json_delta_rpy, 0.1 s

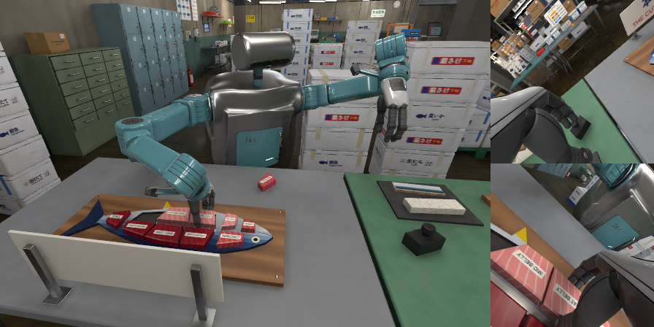R 509 -291 38, 0 0 -100, -89 46 0, 55, tips 16 10 125, 21 79 126, 4 79 126. L 576 202 242, 1 0 -100, -94 34 -1, 45, tips 15 -16 124, 21 -77 126, 4 -77 126. Base. Camera 1062 -335 492, -84 25 -48, 30 95 -2

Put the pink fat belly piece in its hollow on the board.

{"right": {"position": {"x": 0.1, "y": -0.2, "z": 8.1}, "grip": 0.63}}
